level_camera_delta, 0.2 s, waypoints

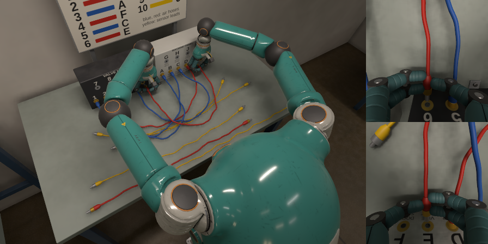R 102 810 860, -3 100 5, -83 0 -56, 6, tips 0 -13 129, 12 9 131, -12 10 131. L -134 811 715, -3 100 5, -88 0 -47, 6, tips 0 13 130, 12 -9 131, -12 -11 131. Base. Camera 850, 2 83 56, 100 -3 0

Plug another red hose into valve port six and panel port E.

R495500505503500502494t500511493i500490495m500490495 L496498506500499500494t500488493i500510494m500510494 B500500500
